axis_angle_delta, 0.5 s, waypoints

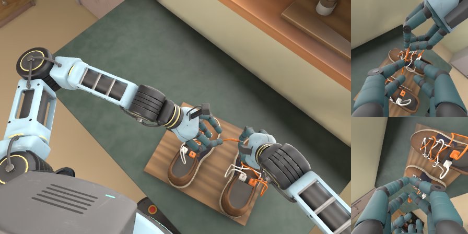R 416 -156 294, 37 33 -87, -85 -26 -46, 0, tips 19 -7 131, 19 7 131, -19 8 131, -19 -9 131. L 379 -65 314, 20 -69 -70, -88 -44 17, 16, tips 19 16 131, 19 -16 131, -19 -16 131, -19 16 131. Base. Camera 149 -127 1025, 31 23 -92, 48 -88 -6

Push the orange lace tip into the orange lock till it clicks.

right position: -0.1 0.1 -0.1; rotation: 0.87 0.43 0.24 0.1; thumb: 0.0 0.2 -0.1; index: 0.0 -0.2 -0.1; middle: 0.0 -0.3 -0.1; ring: 0.0 0.3 -0.1
left position: 2.1 -2.6 -3.7; rotation: -0.60 -0.22 -0.77 17.4; gripper: 1.6; thumb: 0.0 0.0 0.0; index: 0.0 0.0 0.0; middle: 0.0 0.0 0.0; ring: 0.0 0.0 0.0
base: 0.0 0.0 0.0
